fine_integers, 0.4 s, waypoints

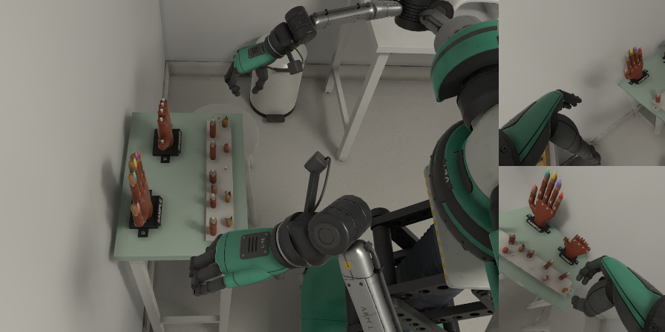R 486 -336 192, 2 -5 -100, 99 12 1, 29, tips 15 25 124, 24 69 125, 6 69 125, -10 40 66, -21 39 60. L 477 218 375, 0 0 -100, -100 0 0, 96, tips 15 12 123, 21 -106 124, 4 -106 125, -13 -107 122, -28 -104 102. Base. Camera 494 484 1023, -3 -58 -82, -100 -5 7
48589,-33579,19226,20547,23095,-430,2922,1513,2496,12424,2384,6916,12541,647,6922,12539,-971,4014,6604,-2089,3939,5960,47681,21791,37500,22212,-22212,35,9600,1509,1200,12309,2107,-10566,12423,400,-10621,12530,-1251,-10690,12154,-2812,-10439,10221,0,0,0

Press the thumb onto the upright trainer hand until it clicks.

53514,-20824,11986,18076,24114,-1041,2948,1518,2512,12425,2378,6894,12465,648,6917,12543,-974,4048,6562,-2064,3942,5945,47733,21814,37473,22208,-22207,33,9600,1509,1199,12309,2107,-10566,12423,400,-10621,12530,-1251,-10690,12154,-2812,-10439,10221,-5,-8,-1
